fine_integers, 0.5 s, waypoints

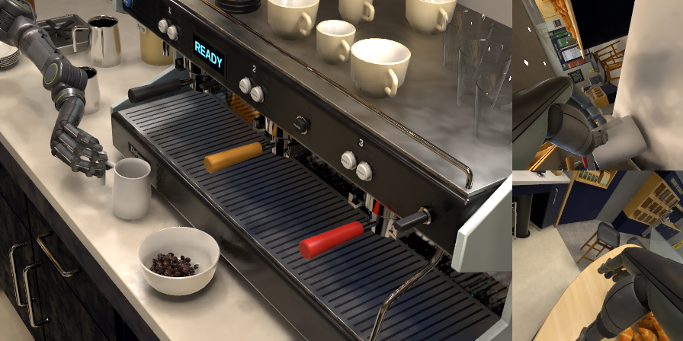R 569 -451 389, 0 0 -100, 100 0 0, 114, tips 18 -13 147, 25 124 148, 5 125 149, -15 125 145, -33 123 122. L 579 512 71, 90 26 -34, -28 96 0, 6, tips 18 -43 148, 25 -67 149, 5 -66 150, -15 -61 145, -32 -63 130. Camera 1886 -228 1041, -62 56 -55, 65 76 4
56857,-45076,38922,-22198,-22203,38,11420,1774,-1264,14699,2510,12407,14843,469,12464,14914,-1493,12507,14473,-3344,12294,12239,57855,51215,7126,-2694,19086,1921,568,1820,-4292,14776,2543,-6676,14933,488,-6604,15014,-1495,-6057,14492,-3237,-6338,13007

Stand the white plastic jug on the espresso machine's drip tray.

56790,-45110,38941,-22205,-22209,18,11420,1774,-1263,14699,2510,12407,14843,469,12464,14914,-1494,12507,14473,-3344,12294,12240,56053,48996,13277,-3673,18989,2579,0,1913,-5718,14333,2469,-5815,14634,488,-5899,14609,-1496,-6050,14493,-3230,-6334,13007
